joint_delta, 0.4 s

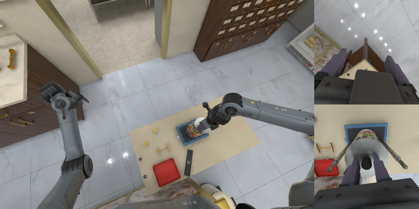R joints 68 64 -100 119 -68 -22 -61, 332 -306 285, 0 0 -100, 39 -92 0, 34. L joints 20 14 9 87 26 -112 16, 508 431 332, 0 0 -100, 81 -58 0, 94. Torso joints 645. Base. Camera 216 -6 1012, 36 -4 -93, -11 -99 0

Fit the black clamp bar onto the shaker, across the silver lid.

R516509511521474512518500
